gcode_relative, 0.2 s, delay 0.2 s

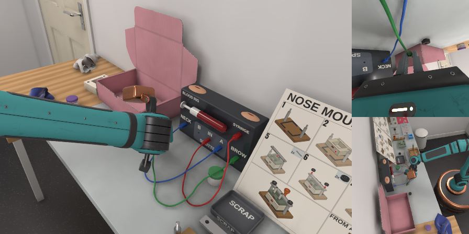R 677 222 62, 26 74 -63, -94 33 0, 13. Camera 470 -371 554, 36 75 -56, 91 -42 3

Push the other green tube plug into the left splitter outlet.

G91 G1 X13.2 Y-6.4 Z-0.2 A0.4 B0.2 C-7.5 S0.0
